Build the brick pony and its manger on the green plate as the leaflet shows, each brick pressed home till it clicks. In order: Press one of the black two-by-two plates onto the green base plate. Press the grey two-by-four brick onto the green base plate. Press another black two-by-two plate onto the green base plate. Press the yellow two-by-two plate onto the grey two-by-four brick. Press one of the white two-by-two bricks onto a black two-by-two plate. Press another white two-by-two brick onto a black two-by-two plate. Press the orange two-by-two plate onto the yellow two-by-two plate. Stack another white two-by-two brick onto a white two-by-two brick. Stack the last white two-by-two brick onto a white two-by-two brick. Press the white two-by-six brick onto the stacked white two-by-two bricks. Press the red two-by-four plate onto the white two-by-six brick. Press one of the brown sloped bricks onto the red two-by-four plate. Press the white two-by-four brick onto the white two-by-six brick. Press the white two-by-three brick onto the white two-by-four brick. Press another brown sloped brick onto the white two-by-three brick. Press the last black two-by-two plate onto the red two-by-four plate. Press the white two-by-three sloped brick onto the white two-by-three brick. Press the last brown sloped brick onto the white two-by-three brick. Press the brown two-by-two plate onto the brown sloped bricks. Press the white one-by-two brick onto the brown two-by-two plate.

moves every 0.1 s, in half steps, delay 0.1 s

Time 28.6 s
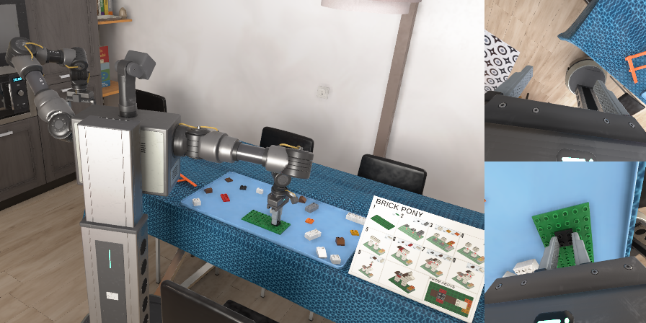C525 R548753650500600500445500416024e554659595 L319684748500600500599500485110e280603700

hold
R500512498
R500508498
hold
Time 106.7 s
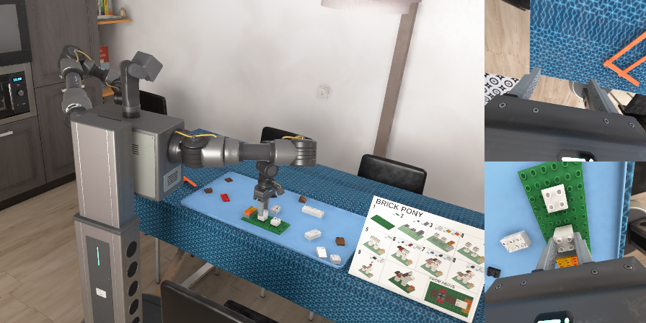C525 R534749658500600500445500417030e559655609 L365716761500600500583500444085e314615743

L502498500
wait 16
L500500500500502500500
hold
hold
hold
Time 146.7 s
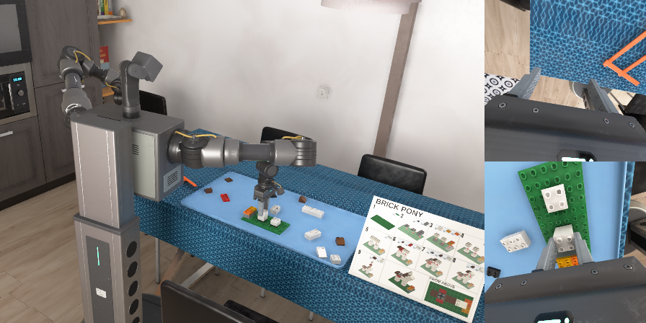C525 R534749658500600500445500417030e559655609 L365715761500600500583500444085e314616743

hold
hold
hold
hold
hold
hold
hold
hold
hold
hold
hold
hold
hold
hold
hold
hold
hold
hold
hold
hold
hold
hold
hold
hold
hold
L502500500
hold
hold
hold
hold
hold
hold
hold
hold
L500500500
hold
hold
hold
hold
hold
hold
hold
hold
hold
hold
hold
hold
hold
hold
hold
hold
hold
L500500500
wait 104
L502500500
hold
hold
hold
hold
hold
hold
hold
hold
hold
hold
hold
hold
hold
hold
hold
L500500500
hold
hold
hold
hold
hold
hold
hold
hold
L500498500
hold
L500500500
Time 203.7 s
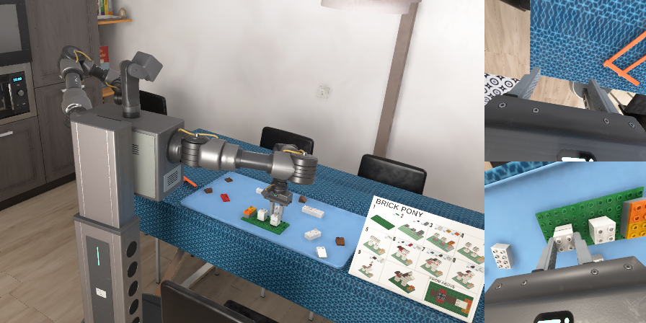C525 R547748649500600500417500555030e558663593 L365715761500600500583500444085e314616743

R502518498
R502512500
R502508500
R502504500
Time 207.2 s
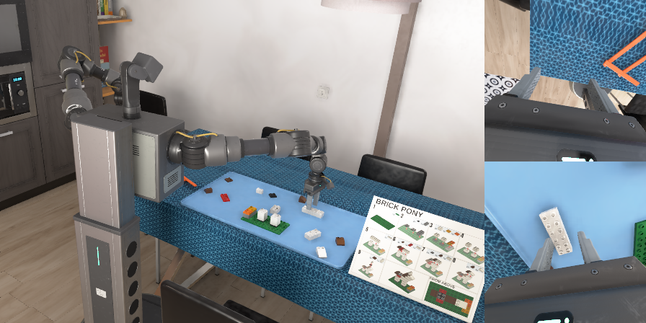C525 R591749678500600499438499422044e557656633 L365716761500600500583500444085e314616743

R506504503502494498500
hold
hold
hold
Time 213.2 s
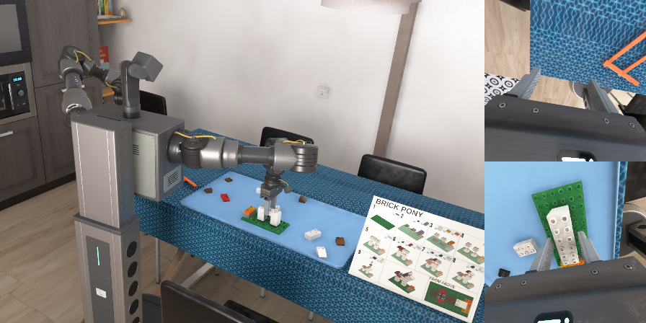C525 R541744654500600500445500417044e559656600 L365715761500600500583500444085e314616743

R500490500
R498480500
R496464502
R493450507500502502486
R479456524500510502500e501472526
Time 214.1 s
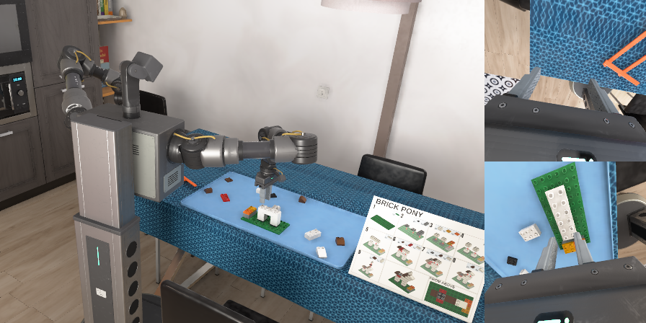C525 R534734661500600500436500423030e559648609 L365715761500600500583500444085e314616743

R415514591500536500500
R413526595500540500500
R413536595500540500500
R413542593502540502500e448518635
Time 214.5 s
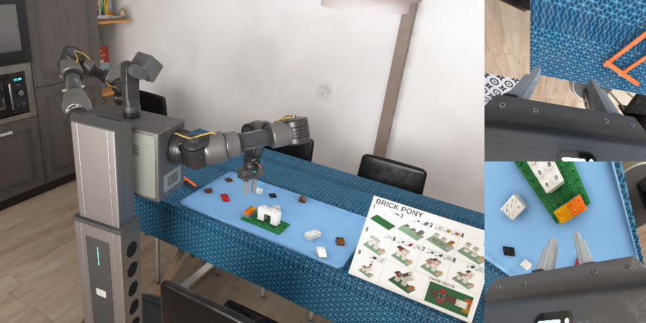C525 R517737679501600499419500442030e554644639 L365715761500600500583500444085e314616743

R417544591502538502500e444524622
R426542580502534500500e444526606
R438536565502526500500
R457526545502520500500
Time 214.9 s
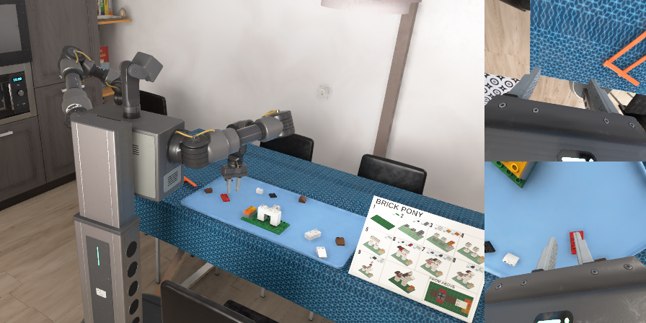C525 R500745697500600499406500465030e542648665 L365715761500600500583500444085e314616743

R474516529502512500500
R488506515502506500500
hold
hold
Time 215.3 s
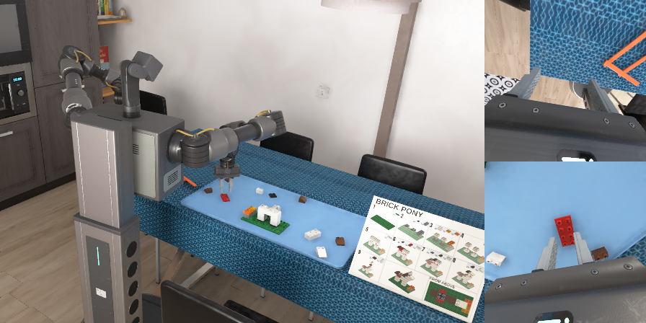C525 R493749704500600500403500474030e537652673 L365716761500600500583500444085e314616743

hold
R500506498
R500514498
R500522500
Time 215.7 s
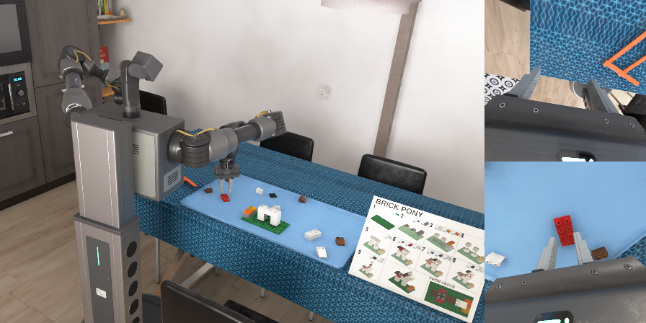C525 R493750704500600500403500475030e537652673 L365715761500600500583500444085e314616743

R500524500
R500522500
R500518500
R500512500
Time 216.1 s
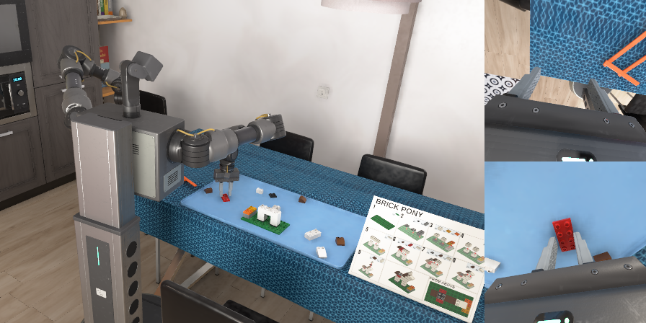C525 R493755704500600500403500475030e537656673 L365715761500600500583500444085e314616743

R500506500500500500483
R500504500
hold
hold
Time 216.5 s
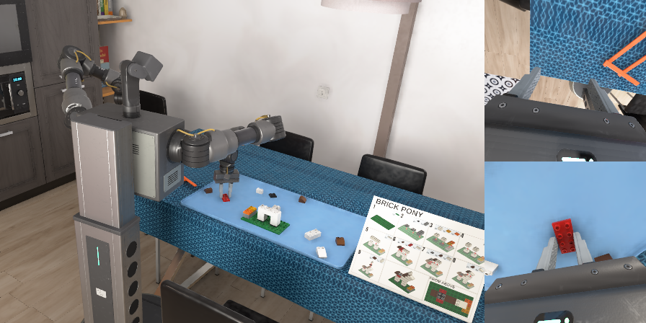C525 R493756704500600500403500475025e536657674 L365715761500600500583500444085e314616743

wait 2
R502498498
R507488491500504500500
R516472482500508500500
R532446467500514500500
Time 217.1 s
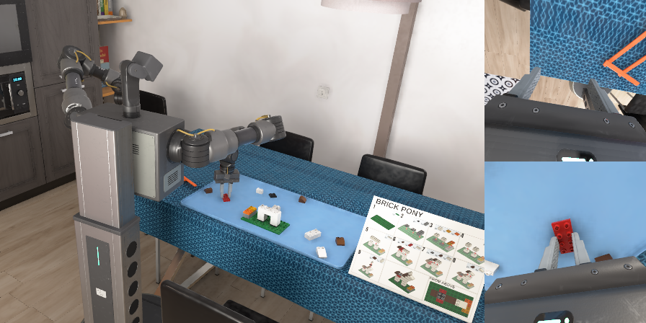C525 R493755703500600500403500475024e537657673 L365716761500600500583500444085e314616743

R548424451500522500500e542442432
R566412431498532500500e551432405
R578412416498538500500
R585426407498542500500
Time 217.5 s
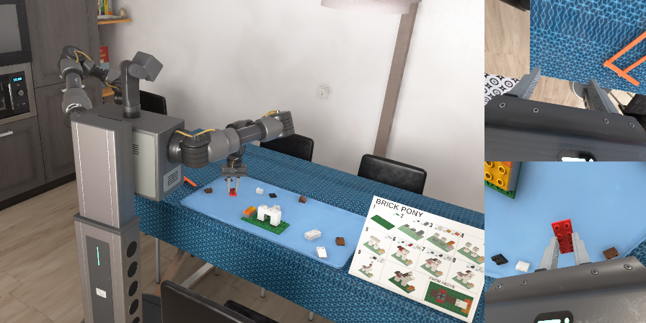C525 R503742694500600500400500490024e545646660 L365716761500600500583500444085e314616743

R590448404500544500500e545470354
R592474404500544500500e533480357
R589490406498544500500
R587498407498542500500
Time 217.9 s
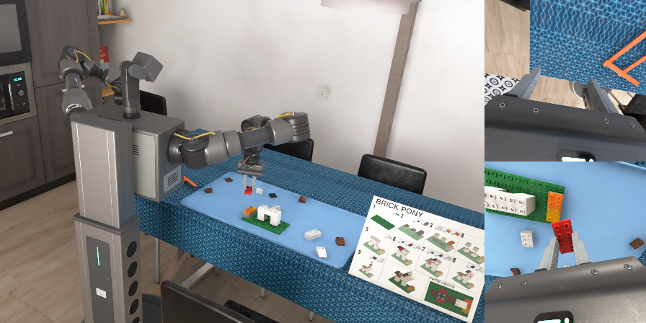C525 R521730676500600501402500520024e555640630 L365716761500600500583500444085e314616743

R585504411498540500500
R573516422500536500500
R560528436498530500500
R541530456498520498500
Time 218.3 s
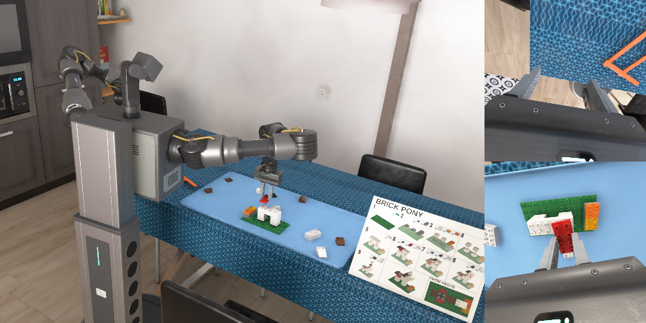C525 R538731658499600500412499547024e558647603 L365715761500600500583500444085e314616743

R527526473498512498500
R511514489
hold
R500500500
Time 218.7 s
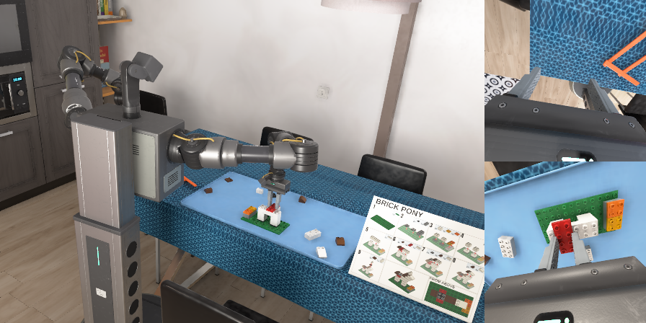C525 R544736652500600500417500555024e558652596 L365715761500600500583500444085e314616743

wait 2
R500500500
R502502500
R502504500500502500500
R500506500
hold
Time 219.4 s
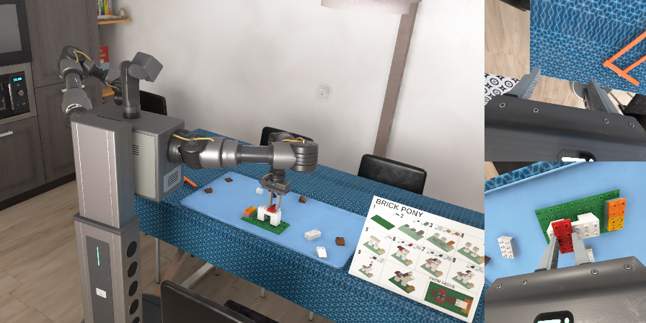C525 R544737652500600500417500556024e558652596 L365715761500600500583500444085e314616743

R500504500
hold
R500506498
R500510498
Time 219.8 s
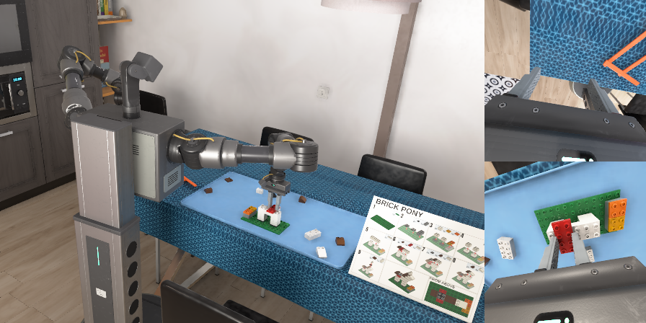C525 R544738652500600500417500556024e558653596 L365715761500600500583500444085e314616743

R500516498
R500518498
hold
R500506500
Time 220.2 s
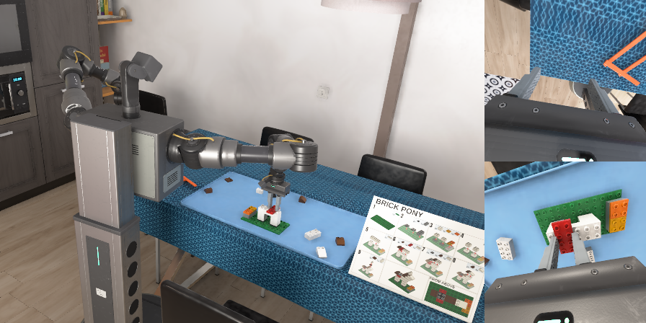C525 R544739652501600500417501556024e558653596 L365716761500600500583500444085e314616743

R500502500
hold
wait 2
R500502500500500500513
hold
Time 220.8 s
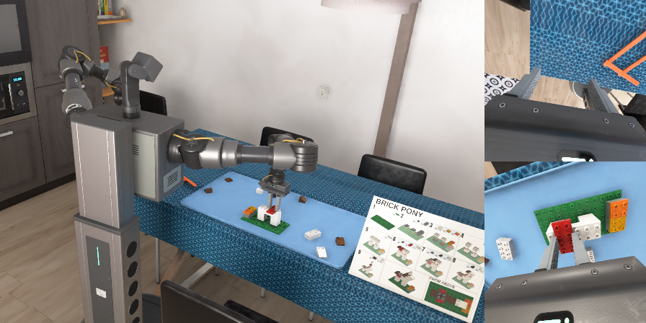C525 R544739652500600500417501556024e558653596 L365715761500600500583500444085e314616743

hold
hold
R506486503500498500500
R515464506500496500500
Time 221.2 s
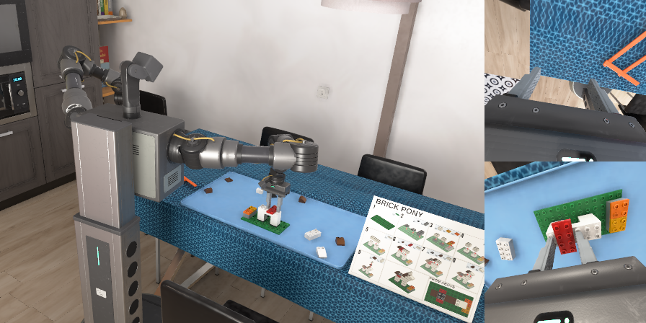C525 R544739652500600500417501556037e558653596 L365715761500600500583500444085e314616743

R535456512502492500506
R558468517500486502500
R587494512500480502500
R610522503500474500500
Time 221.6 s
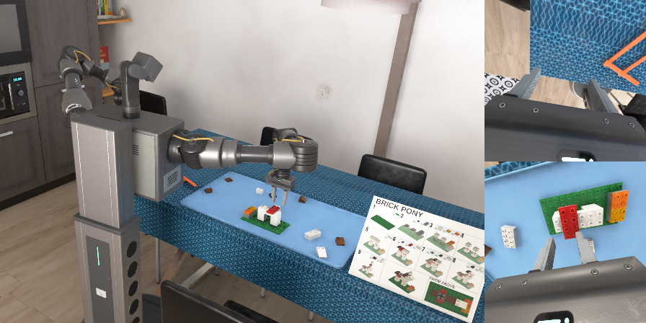C525 R551732654500600500414500551041e558651596 L365715761500600500583500444085e314616743

R623548480500470498500
R626564456500470498500e500516498
R618564435500470498500e497514488
R614552420500468498500e500520482
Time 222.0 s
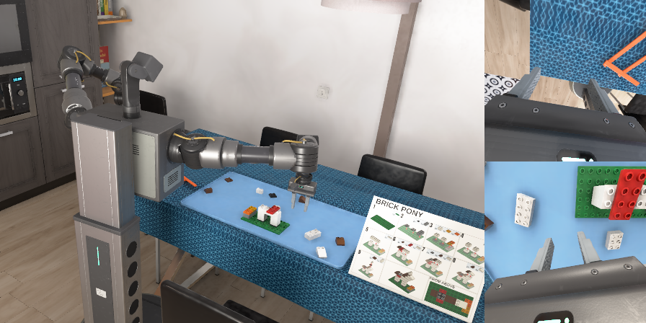C525 R575740651499600500406499533043e558654596 L365715761500600500583500444085e314616743

R607534414500468498500
R603520411500470498500
R596514420500472496500
R584508433500476498500
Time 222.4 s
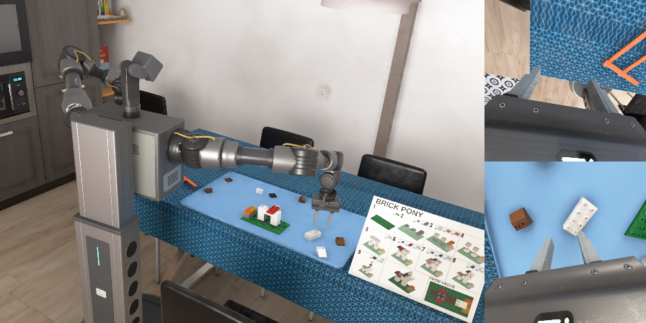C525 R597748635499600500401499512043e558657594 L365715761500600500583500444085e314616743

R564506453498482498500
R543506473498488498500
R526506487
hold
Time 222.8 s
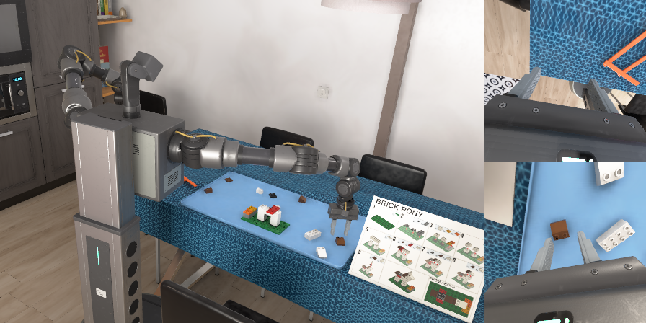C525 R611749625499600500400499498043e559658600 L365715761500600500583500444085e314616743

R502502498500498498500
R500500500
R500500500500500500500
hold
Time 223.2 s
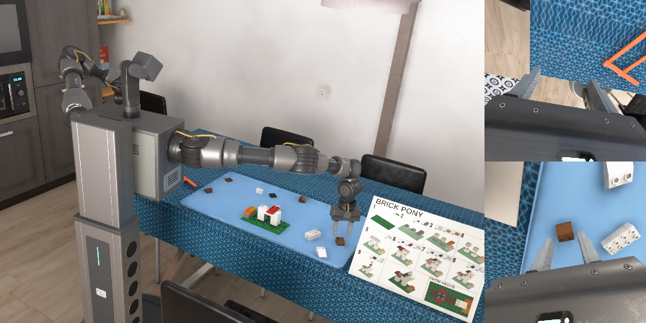C525 R612750624500600500400500497043e559659601 L365715761500600500583500444085e314616743

R500500500
R500500500
R500506500
R500512502
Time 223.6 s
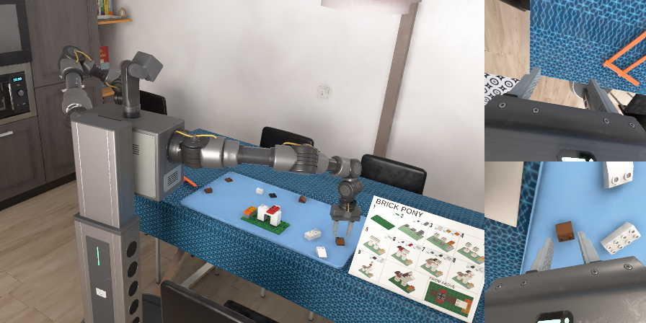C525 R612750624500600500400500497043e559659601 L365715761500600500583500444085e314616743

R500520502e502520504
R500524502
R500524500
R500516502
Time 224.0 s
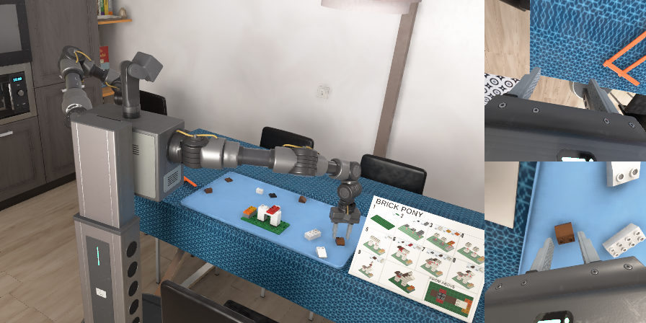C525 R612753625500600500400500497043e559662602 L365716761500600500583500444085e314616743

R500510500
R500504500500500500476
R500502500
hold
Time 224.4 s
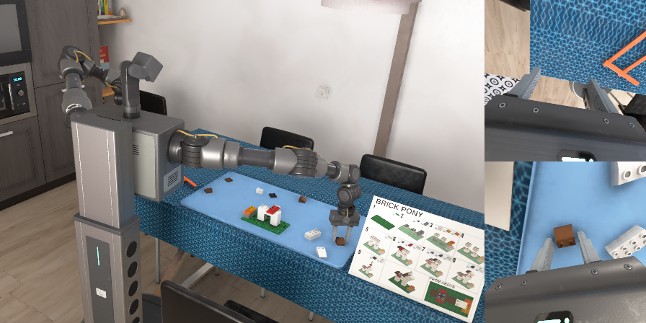C525 R612756625500600500400500497043e559663603 L365715761500600500583500444085e314616743

hold
R498496500500498500500
R489480505500494500500
R477460511500490500500
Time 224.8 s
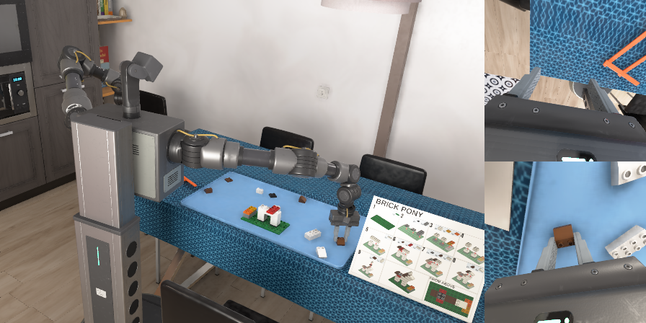C525 R612756625500600500400500497030e559663603 L365715761500600500583500444085e314616743

R455450527500482500500
R434452545500472500500
R416466565500460500500
R404478580500452502500
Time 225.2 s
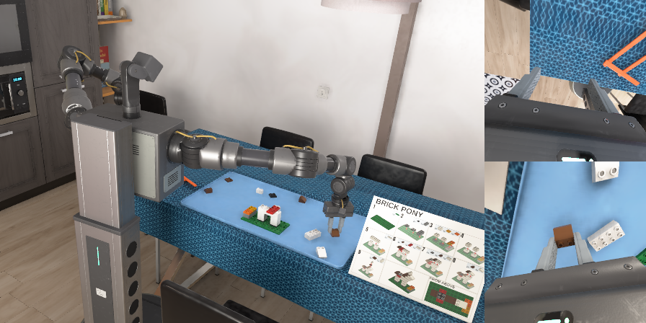C525 R604747630500600500401500485030e558659595 L365715761500600500583500444085e314616743

R398486585500448502500
R390482584500446502500
R379464569500446502500
R374444548502448502500e500478500 Le498500500
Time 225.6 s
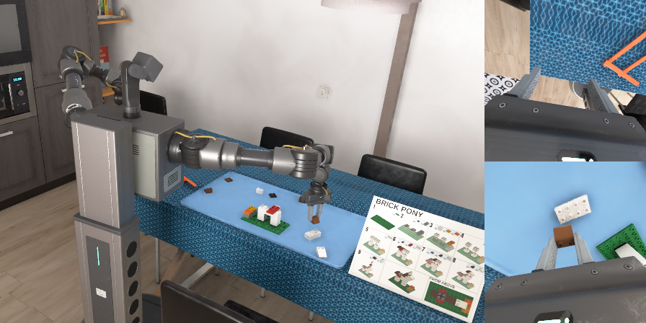C525 R584743646501600499413500451030e558658594 L365715761500600500583500444085e314616743

R377440518502452502500e495466487 Le496500500
R388452495500456502500e494466479
R412478480498466504500e494478483
R436504477498476504500e496494485
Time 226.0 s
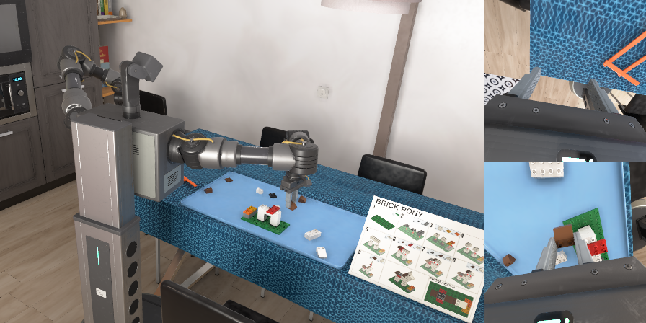C525 R559732651502600501434502425030e557652592 L365716761500600500583500444085e314616743

R464524484500486504500
R483530490500492502500
R494522497
hold
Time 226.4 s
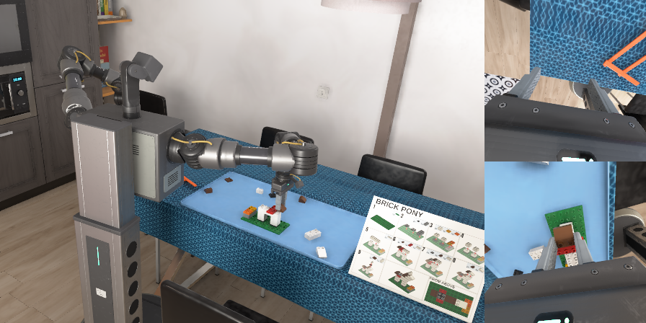C525 R550735647500600500444500417030e557653590 L365715761500600500583500444085e314616743

hold
hold
hold
R498500500
R496500504500502500500
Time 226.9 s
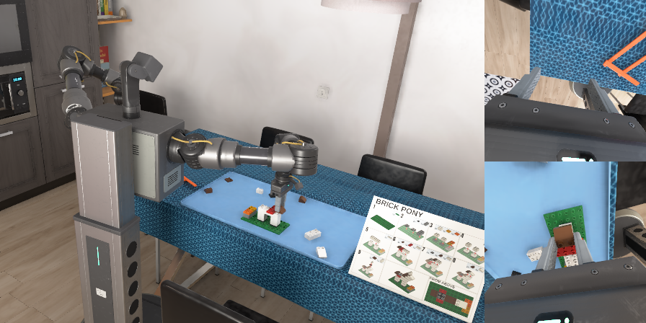C525 R550736648500600500444500417030e557653590 L365715761500600500583500444085e314616743

R494502503
R496504504
hold
R500502500
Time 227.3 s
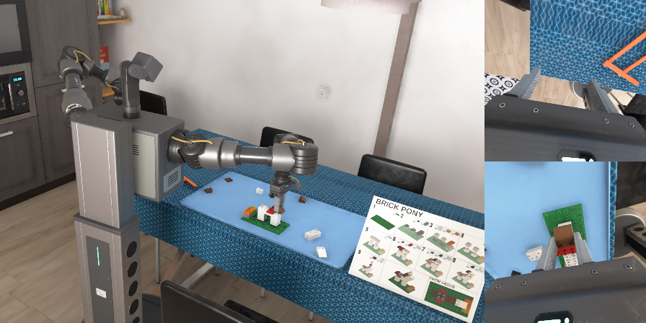C525 R549737648500600500444500417030e557652591 L365716761500600500583500444085e314616743

R500504500
hold
R500504500
R500504500
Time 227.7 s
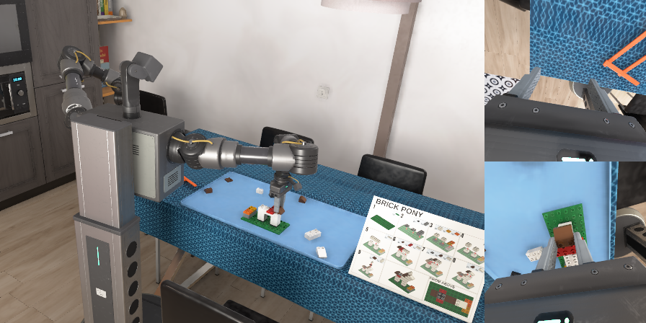C525 R549737648500600500444500417030e557652591 L365715761500600500583500444085e314616743

R500508498
R500514498
hold
hold
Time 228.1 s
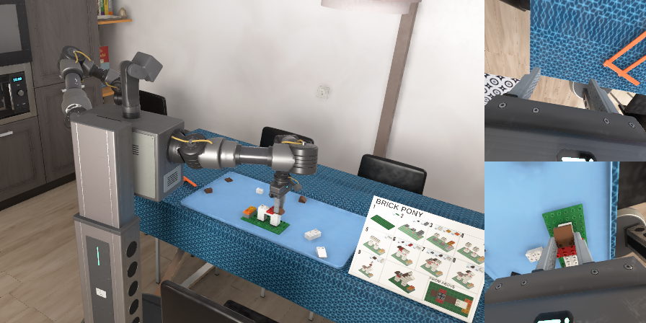C525 R549738648500600500444500417030e557653591 L365715761500600500583500444085e314616743

R500506498
R500504498
Re500506500
hold
hold
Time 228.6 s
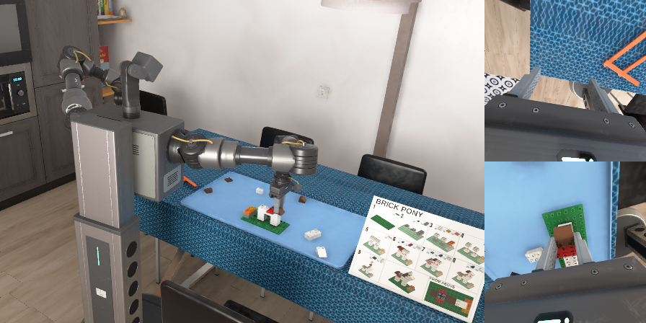C525 R549738648500600500444500417030e557653591 L365716761500600500583500444085e314616743

hold
R500500500
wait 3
R500500500500500500514
hold
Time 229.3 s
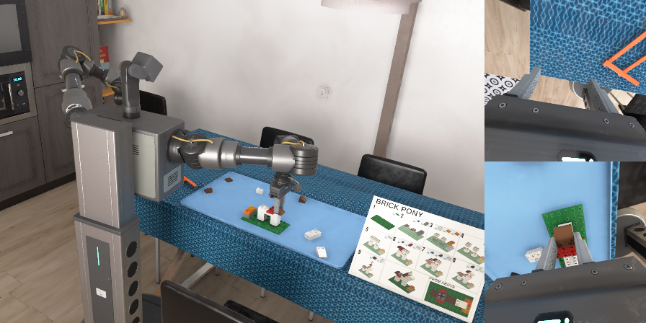C525 R549738648500600500444500417030e557653591 L365715761500600500583500444085e314616743

hold
hold
R500492500
R502474500500498500500
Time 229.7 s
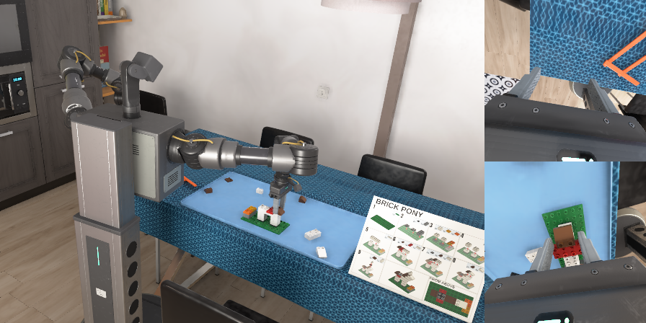C525 R549738648500600500444500417044e557653591 L365715761500600500583500444085e314616743

R506458505500494500500
R515452512500486500500e500476504
R530460520500474500500e500468514
R549478528500460500500e501466526
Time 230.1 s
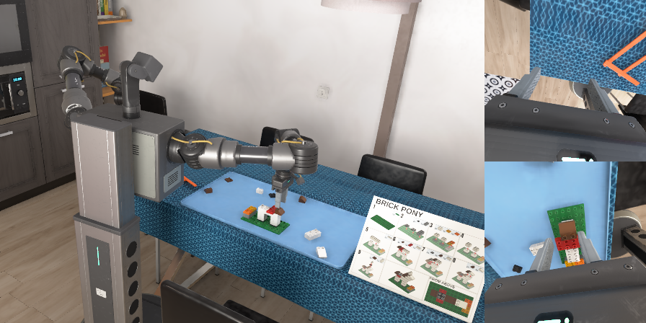C525 R551730650500600500450500414044e557651591 L365715761500600500583500444085e314616743

R564504523500448500500
R578532507500438500500
R582556483500432500500
R578576455500432498500e503552478
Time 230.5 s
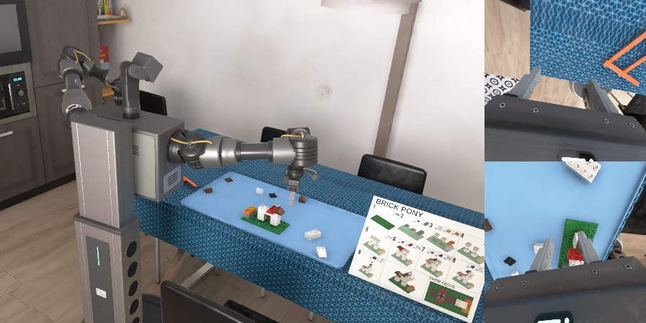C525 R565732653499600500486500401044e557647595 L365716762500600500583500444085e314616743

R568578435500432498500e499562460
R557564424500434498500
R550546429502436498500
R543526443500448498500
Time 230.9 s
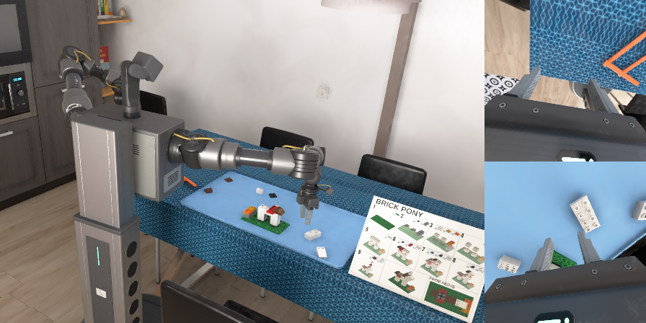C525 R578746641499600500533500405044e557657590 L365715761500600500583500444085e314616743

R537516460500460498500
R527508477500474500500
R516504486500484500500
R507500495
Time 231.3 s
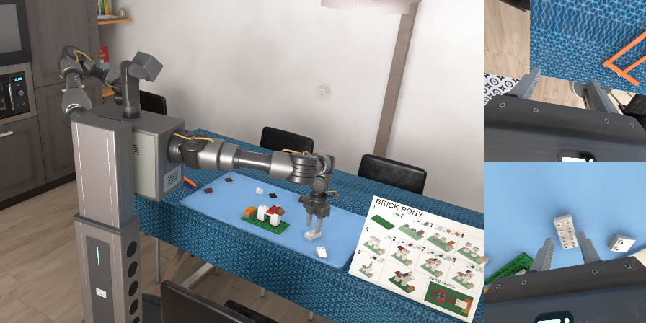C525 R585750633499600500555500417044e556659585 L365715761500600500583500444085e314616743

hold
hold
hold
hold
R500506500
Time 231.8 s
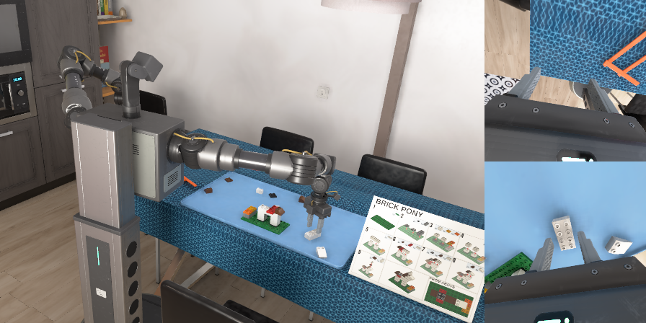C525 R586750633500600500557500418044e556660585 L365715761500600500583500444085e314616743

R498514500500498500500
R496522500
R496526500
R498524500
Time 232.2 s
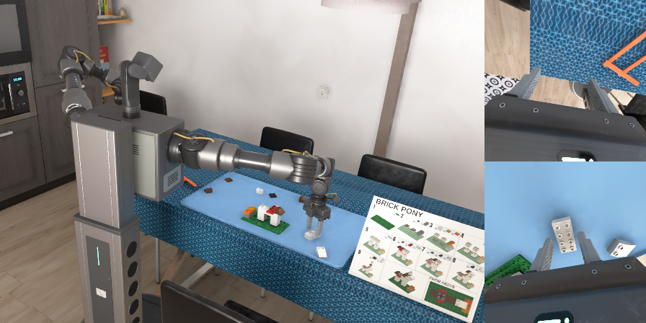C525 R585753633500600500558500418044e556660586 L365715761500600500583500444085e314616743

R500518500
R500512500
R500506500500500500476
hold
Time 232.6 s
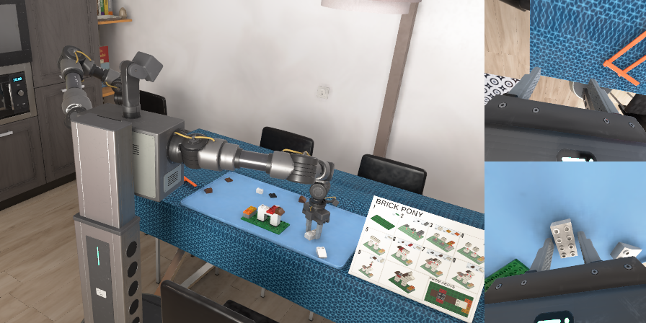C525 R585756633500600500558500418044e556660587 L365715761500600500583500444085e314616743

hold
hold
hold
hold
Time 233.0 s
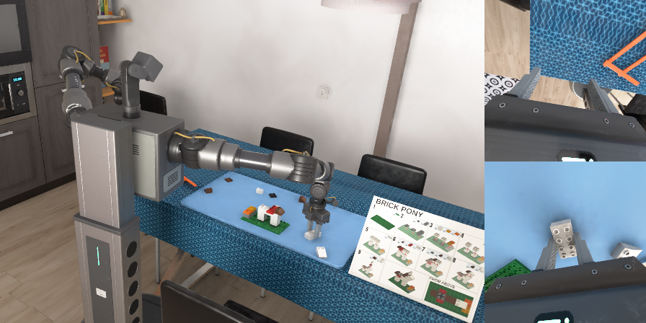C525 R585756633500600500558500418030e556660587 L365715761500600500583500444085e314616743

R500496502
R501484512500506500500
R501468528500512500500
R500454554500524500500e510490535
R493444576500536500500
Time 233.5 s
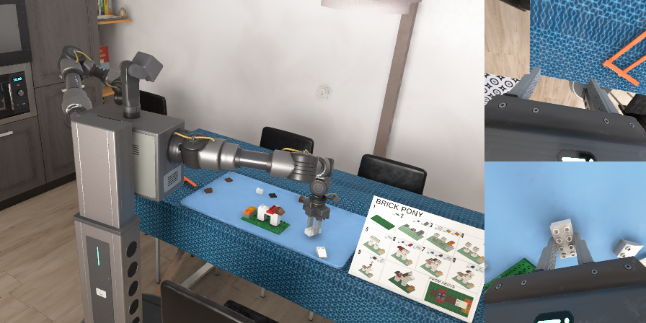C525 R585752637500600500553500415030e557659588 L365715761500600500583500444085e314616743

R479438598500548500500
R457434610500558500500
R423436592500562500500
R391440558500564500500e499466522
